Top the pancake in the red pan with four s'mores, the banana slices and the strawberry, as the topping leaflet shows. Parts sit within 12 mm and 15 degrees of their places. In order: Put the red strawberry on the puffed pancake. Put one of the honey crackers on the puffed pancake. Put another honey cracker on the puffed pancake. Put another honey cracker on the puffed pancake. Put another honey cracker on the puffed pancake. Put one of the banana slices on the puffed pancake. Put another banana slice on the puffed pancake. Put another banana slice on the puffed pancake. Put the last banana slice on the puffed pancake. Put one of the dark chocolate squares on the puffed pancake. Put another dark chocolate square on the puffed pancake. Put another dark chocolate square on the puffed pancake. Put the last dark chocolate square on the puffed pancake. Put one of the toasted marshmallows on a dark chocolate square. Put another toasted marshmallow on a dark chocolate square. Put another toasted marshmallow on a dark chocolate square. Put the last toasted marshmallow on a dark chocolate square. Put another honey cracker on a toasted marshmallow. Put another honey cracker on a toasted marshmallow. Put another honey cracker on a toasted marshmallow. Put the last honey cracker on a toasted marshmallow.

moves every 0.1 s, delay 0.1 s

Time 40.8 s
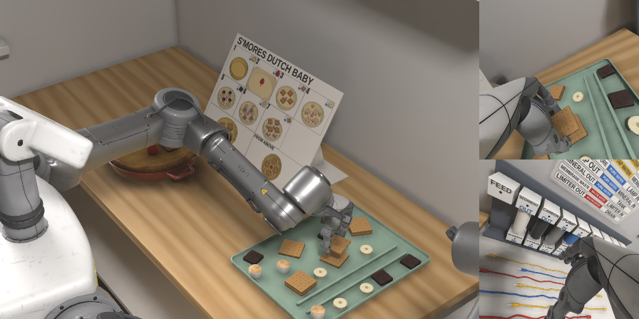C535 R611729463500600500597500524104t509490633i525612635m507613635r489613631e540700385 L551773570500600500444500417030t513482634i516420635m507452570r489454562e462711598

L478473519500501500500t499493499
L467476529500502500500t499492499e467483528
L459485536499503500500t499492499e460486531
L457492539499504501500t499492499e452490531
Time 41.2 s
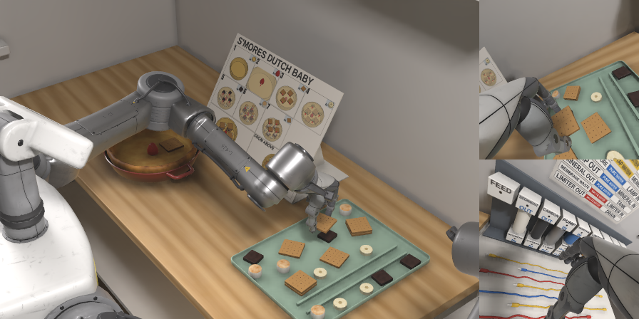C535 R611729463499600500597500524104t509490633i525612635m507613635r489613631e540700385 L541764578501600500442501418030t513482634i516420635m507452570r489454562e453705606

L456497539500504501500t499492499e451493528
L456499539500504501500t499493499e449494525
L457499538500505501500t499493499e447493522
L456500539500505500500t499492499e444490518
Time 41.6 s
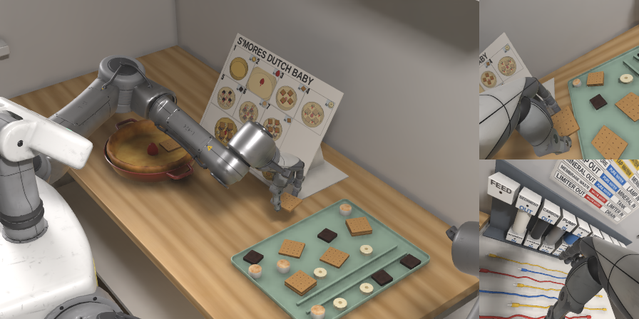C535 R611729463499600500597500524104t509490633i525612635m507613635r489613631e540700385 L523762595500600500437500422030t513482634i516421635m507452570r489454562e432701618

L456500539500504500500t499492499e446489513
L457499538499504500500t499492499
L457499538499505500500t499493499i501507499
L457500538500505500500t499493499
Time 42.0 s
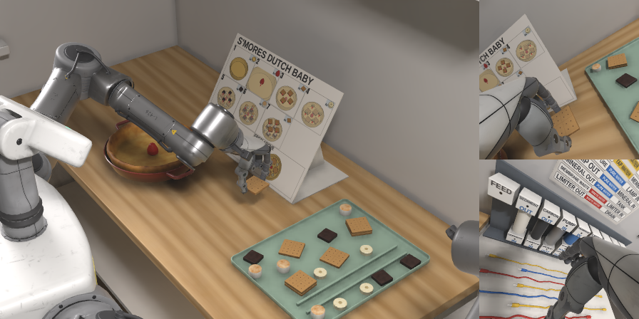C535 R611729463500600500597500524104t509490633i525612635m507613635r489613631e540699385 L505763611500600500432500427030t513482634i516420635m507452570r489454562e407696624

L457499539500504501500t499492499
L457499538500504501500t499492499
L457499537500504500500t499493499
L457499537500504500500t499493499
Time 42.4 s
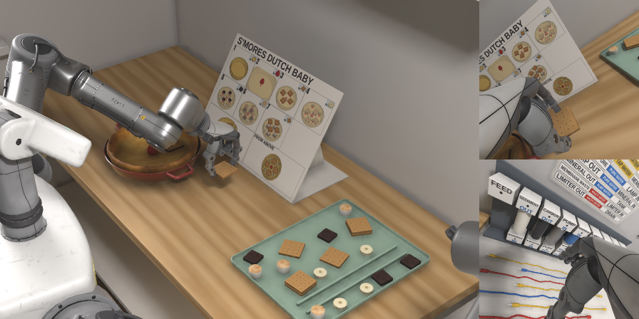C535 R611729463500600500597500524104t509490633i525612635m507613635r489613631e540700385 L486763627500600500427500432030t513482634i516420635m507452570r489454562e384690623

L457500538499505500500t499493499
L457500538499505500500t499493499
L457501538500504500500t499493499
L458504537500504500500t499493499
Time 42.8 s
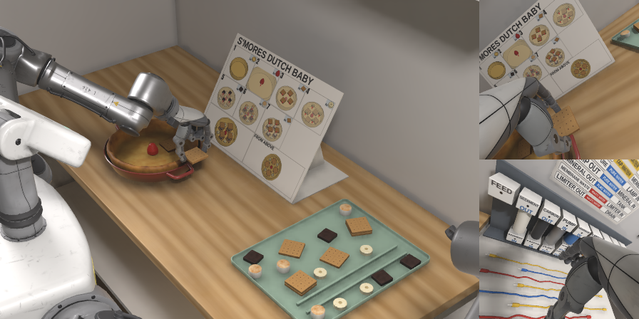C535 R611729463500600500597500524104t509490633i525612635m507613635r489613631e540700385 L468763643500600499422499437030t513482634i516420635m507452570r489454562e366682618

L459509535500503500500t499493499
L465515531501502499500t499492499
L472522524t498493499
L482526515500500500500t498493499
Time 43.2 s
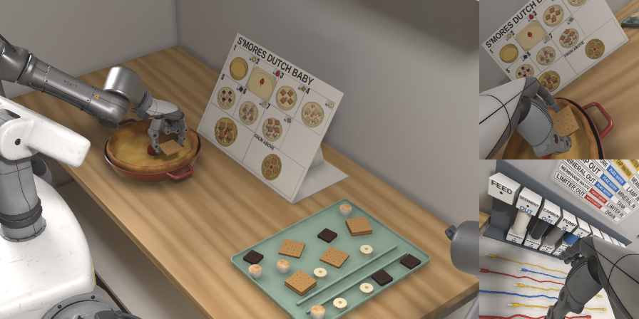C535 R611729463500600500597500524104t509490633i525612635m507613635r489613631e541700385 L452768657500600500420500441030t513482633i516420635m507452570r489454562e357678613

L492526506t498493499
L498522500t498492499
L499515499t498492499
L499508498t499496500i501504500
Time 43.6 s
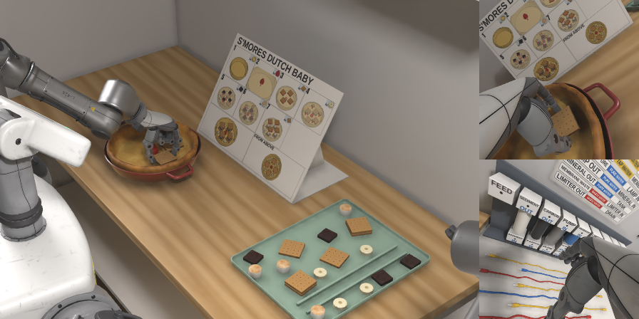C535 R611729464500600500597500524104t509490633i525612635m507613635r489613631e541700386 L449779660500600499420500440030t513482633i516420635m507452570r489454562e358682615

L499503499t500499500i500501500
Lt500501500i500499500
L500499499500501500500
Lt500501500i500499500
